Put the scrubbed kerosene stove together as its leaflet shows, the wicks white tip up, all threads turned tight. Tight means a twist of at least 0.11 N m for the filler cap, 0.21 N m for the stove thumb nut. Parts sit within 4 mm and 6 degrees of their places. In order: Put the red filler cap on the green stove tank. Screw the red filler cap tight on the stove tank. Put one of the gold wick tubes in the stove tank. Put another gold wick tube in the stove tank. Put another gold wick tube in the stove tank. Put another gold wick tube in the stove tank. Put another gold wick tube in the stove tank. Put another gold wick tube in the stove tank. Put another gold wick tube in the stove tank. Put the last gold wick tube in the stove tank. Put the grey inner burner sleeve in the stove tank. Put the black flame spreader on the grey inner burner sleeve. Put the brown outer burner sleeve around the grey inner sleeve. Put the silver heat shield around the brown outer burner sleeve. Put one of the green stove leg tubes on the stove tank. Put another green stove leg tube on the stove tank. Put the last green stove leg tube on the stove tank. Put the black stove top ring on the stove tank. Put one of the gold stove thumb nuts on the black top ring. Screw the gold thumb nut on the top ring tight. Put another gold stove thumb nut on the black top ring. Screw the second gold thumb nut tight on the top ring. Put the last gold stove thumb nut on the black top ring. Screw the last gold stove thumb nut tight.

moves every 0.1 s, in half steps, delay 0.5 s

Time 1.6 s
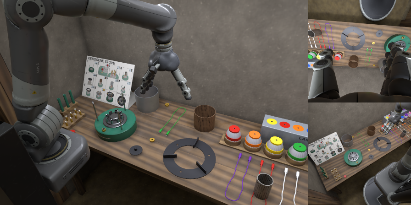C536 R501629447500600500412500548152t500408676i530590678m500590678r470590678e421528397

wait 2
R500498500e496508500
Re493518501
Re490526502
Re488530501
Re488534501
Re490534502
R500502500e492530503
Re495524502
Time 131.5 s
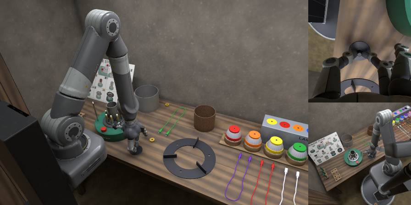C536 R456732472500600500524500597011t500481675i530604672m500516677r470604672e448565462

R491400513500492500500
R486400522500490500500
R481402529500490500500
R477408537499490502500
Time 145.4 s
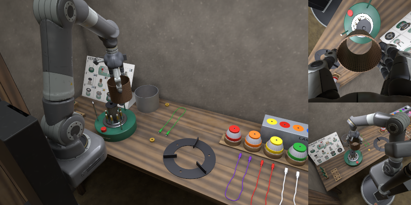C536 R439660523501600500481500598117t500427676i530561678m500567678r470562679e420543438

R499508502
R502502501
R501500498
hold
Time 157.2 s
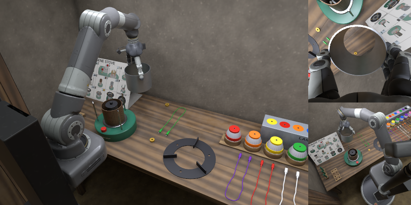C536 R460663563500600501472499596152t500402673i530576678m500581677r470576678e438566470

R431494427497510501500t500510504
R434506431497510501500
R437516434497508501500t500509504i500495501r500495501
R446524443499508502500
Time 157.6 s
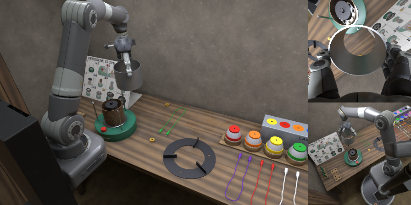C536 R449652551500600501477499597152t500402673i530576678m500581677r470576678e429553456

R457530456499506502500t500509504i500496501m500489502
R475532474t500508504m500490502r500496501
R488530487
R497520496
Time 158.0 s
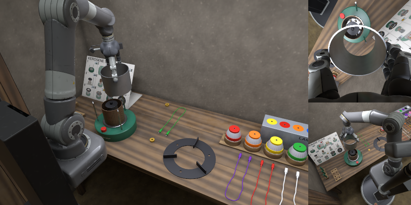C536 R433649534501600501485499599152t500402673i530575678m500580677r470575678e420545442

R501510498t500509505
Rt500510505
R500500500i500496501m500489503
Rt500512505i500495501r500495501
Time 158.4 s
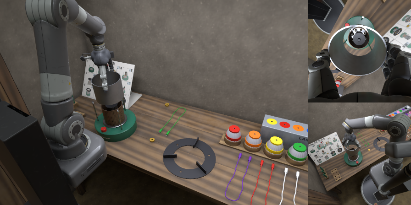C536 R423656524500600501489499599152t500402673i530575678m500580677r470575678e415542436

Ri500494501m500488502r500494501
R500504500t500513505m500487502
R502524505498500499500
R502548510496500498500t500511505
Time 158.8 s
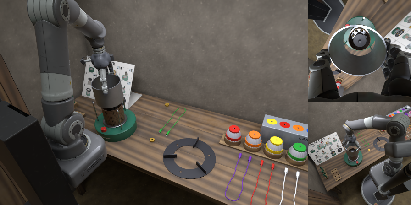C536 R423659523500600500489500599152t500401673i530575679m500580677r470575678e416542437

R500566509496500500500t500510505m500488503
R498570504496500500500i500495501
R498570499t500510505m500489502r500495501
R501570498t500511505
R501568498i500495501m500488502
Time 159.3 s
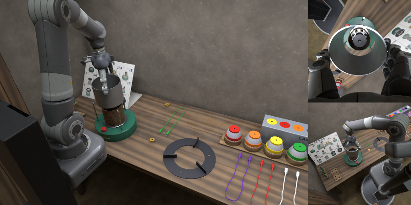C536 R423661524500600500489500599152t500402673i530575679m500580677r470575678e416543438

R500564500
R500552500
R500538500
R501528498
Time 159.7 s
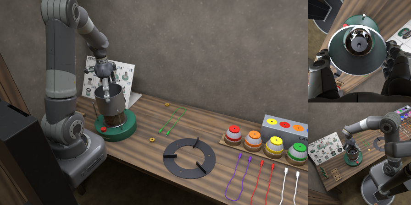C536 R423676525500600496489504599152t500401673i530575679m500580678r470575679e420547449

R501522498
R500520500
R500516500
R500508500
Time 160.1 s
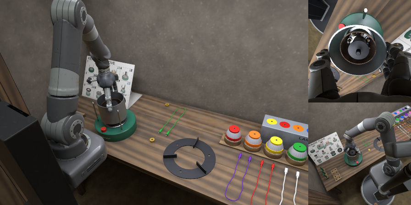C536 R423690525500600496489504599152t500401673i530575679m500580677r470575679e423552457

hold
hold
R498502499t500508504i500496501m500491502r500496501
Rt500503501i500499500m500497500r500499500
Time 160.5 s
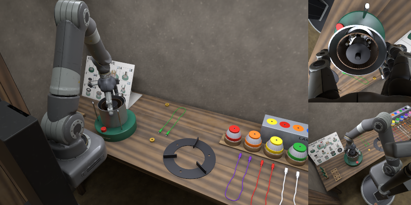C536 R423695525500600497489503599152t500401673i530575679m500580677r470575679e424554460

R501502498t500499500i500501500m500501500r500501500
Rt500498499i500502500m500502500r500502500
Rt500497498i500503500m500503500r500504500
R500500500t500497497i500504500m500504500r500504500
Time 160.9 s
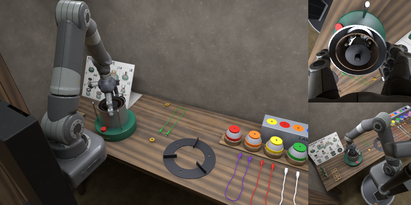C536 R423697525501600497489503599152t500401673i530575679m500580677r470575679e424554461

Rt500492494i500515497m500515497r500515497
Rt500495496i500517496m500514496r500517496
Rt500499500i500516496m500510497r500515496
Rt500505503r500508497
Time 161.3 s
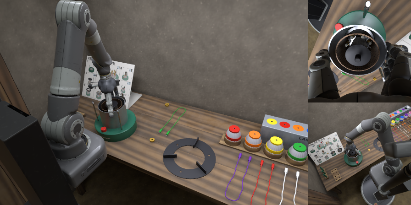C536 R423697525501600497489503599152t500399672i530576679m500582677r470576678e424555461

Rt500506504
hold
hold
hold
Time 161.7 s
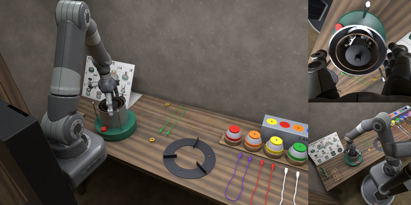C536 R423697525501600497489503599152t500394667i530593676m500596674r470593676e424555461

hold
hold
hold
R500482500
R500464500
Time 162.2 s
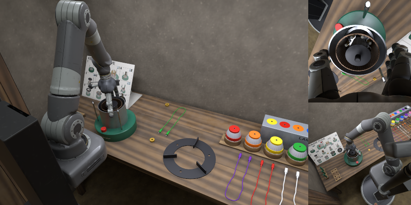C536 R423697525501600497489503599152t500399671i530599674m500599673r470598674e424555461

R500458500
R500464500
R500476500
R500486500
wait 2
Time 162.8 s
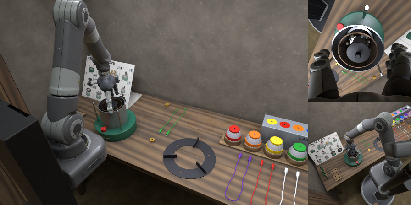C536 R423692525501600497489503599152t500399671i530599674m500599673r470598673e424553458

hold
Ri500501499r500502499
Rt500502501i500508495m500497501r500509496
Rt500505503i500517490m500495503r500516491
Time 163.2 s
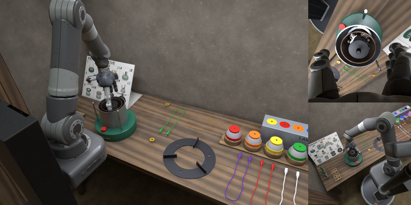C536 R423687525501600497489503599152t500399671i530599674m500599673r470598673e423551455

Rt500507504i500518489m500493504r500521487
Rt500506504i500518488m500494504r500514490
Rr500509493
Ri500506495m500498501r500506495
Rr500504497
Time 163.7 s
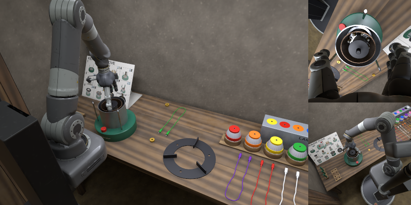C536 R423687525500600497489503599152t500400671i530601673m500598674r470601672e423551455

hold
R493488505500504500500t500509500m500492500
R479470514500512500500t500512500m500488500
R458462530502526501500t500510499m500489499
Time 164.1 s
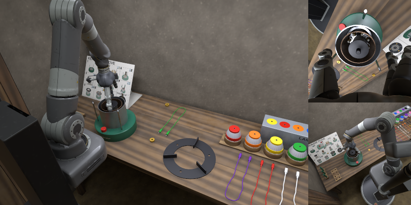C536 R423687525500600497489503599152t500406675i530624658m500591678r470621659e423551455

R435466548500542500500t500509499m500490499
R422478561500550500500t500508500m500489500
R416490565500548500500t500507500m500488500
R417496563503546499500t500507499m500487500
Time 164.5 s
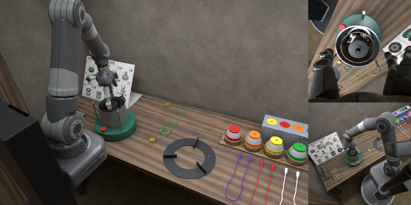C536 R422685526500600497492503600149t500412677i530624657m500585679r470624657e422550455

R417500563503544499500t500507499m500488500
R415504562502542501500t500507499m500488500
R414508564502540501500t500508500m500488500
R417510563503538499500t500509500m500488500
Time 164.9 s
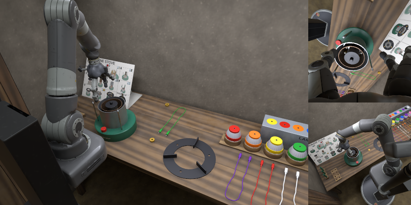C536 R407679537499600497523503597123t500424676i530624657m500570678r470624657e416551458

R417512563503538499500t500510500m500488500
R417516563502538501500t500510500m500488500
R417520561502540501500t500510500m500488500
R417522561503542499500t500510500m500489500
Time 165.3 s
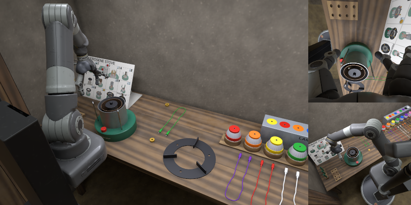C536 R388679551499600498554502584100t500432676i530624657m500555678r470624657e408557468

R417524561503542499500t500509500m500495500
R420530560502544501500t500512500m500496500
R424536558502548501500t500512500
R434540552503546499500t500512500
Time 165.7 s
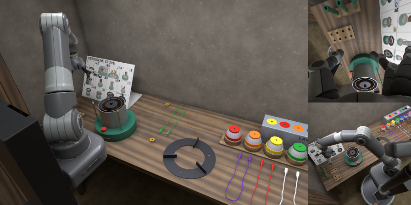C536 R372681563499600498574502567079t500441676i530624657m500543678r470624657e397568479

R445544542503536499500t500503500
R462544530503522499500t500503499i500498502m500492498r500498502
R483540516502510501500t500504500i500501500m500499500r500501500
R495528506504504502500t500505500m500501500
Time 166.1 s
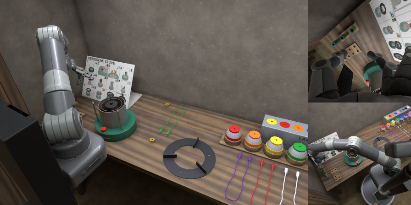C536 R354687576500600499592501539058t500452676i530624657m500533678r470624657e384583489

R499514502t500505500
R500506500i500499501m500496499r500499501
Rt500506498i500496503m500488497r500496503
Rt500501500i500500499m500502501r500501499
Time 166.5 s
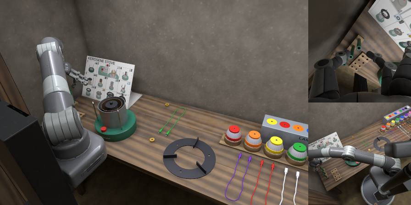C536 R341697586501600499599500512044t500461676i530624658m500528677r470624658e374603496

Ri500502498r500502498
hold
R500512500t500507500m500491500
R502534501t500511500m500488500
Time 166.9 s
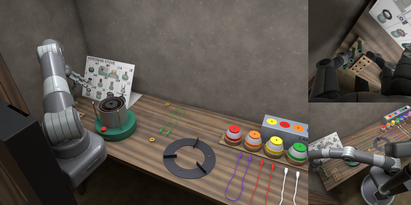C536 R340700586500600500599500510039t500466676i530624658m500528677r470624658e374605497

R502544501t500511500m500487500
R502538501t500511500m500495500
R502522501500500500500t500504501m500495500
R501508498t500504500
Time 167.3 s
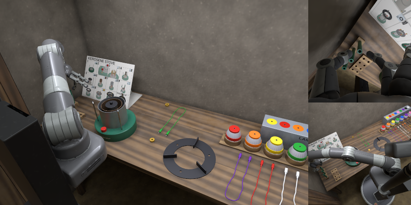C536 R340700586500600501599500511041t500467676i530625657m500531678r470625657e374605497

Rt500501499i500499501m500496498
R500500500t500507497i500495505m500489495r500495504
Rt500511495i500493506m500482492r500493506
Rt500513495i500493506m500481492r500493506
